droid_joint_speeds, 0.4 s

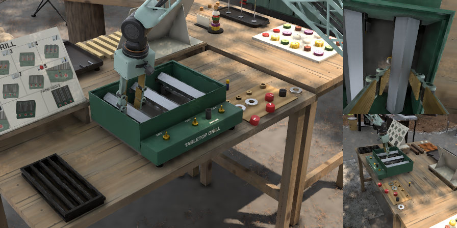R joints -22 48 86 -8 35 28, 915 330 128, 21 0 -98, 0 100 0, 55. Torso joints 148. Base. Camera -402 1243 1043, 66 -55 -51, -65 -76 -2

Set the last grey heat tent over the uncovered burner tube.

[0.00, 0.01, 0.00, 0.00, -0.01, 0.00, 0.74, 0.000, 0.000, 0.000, 0.000]
